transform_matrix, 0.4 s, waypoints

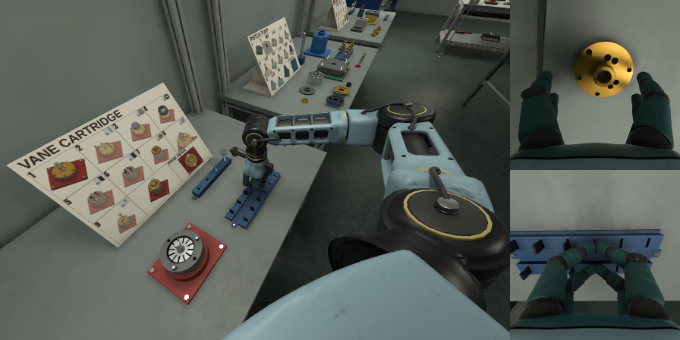R 435 -279 34, 0 0 -100, 41 -91 -1, 0, tips 18 -6 131, 19 9 131, -19 6 130, -19 -5 130. L 305 534 48, 0 0 -100, 70 -72 0, 112, tips 18 66 131, 19 -66 132, -19 -66 132, -19 66 131. Base. Camera 115 -44 572, 53 -38 -76, -58 -81 0
right matrix: 0.914 0.405 -0.004 0.435 0.405 -0.914 0.005 -0.279 -0.002 -0.006 -1.000 0.034; gripper: 0.000; thumb: 0.018 -0.006 0.131; index: 0.019 0.009 0.131; middle: -0.019 0.006 0.130; ring: -0.019 -0.005 0.130
left matrix: 0.717 0.697 0.005 0.305 0.697 -0.717 -0.001 0.534 0.003 0.004 -1.000 0.048; gripper: 0.112; thumb: 0.018 0.066 0.131; index: 0.019 -0.066 0.132; middle: -0.019 -0.066 0.132; ring: -0.019 0.066 0.131
base: 0.000 0.000 0.000

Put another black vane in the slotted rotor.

right matrix: 0.915 0.403 0.002 0.431 0.403 -0.915 0.003 -0.276 0.003 -0.002 -1.000 0.059; thumb: 0.018 0.003 0.127; index: 0.019 -0.003 0.125; middle: -0.019 -0.005 0.125; ring: -0.019 0.005 0.125
left matrix: 0.717 0.698 0.002 0.305 0.698 -0.717 -0.005 0.535 -0.003 0.005 -1.000 0.047; thumb: 0.019 0.066 0.131; index: 0.019 -0.067 0.132; ring: -0.019 0.067 0.131
base: 0.000 0.000 -0.001
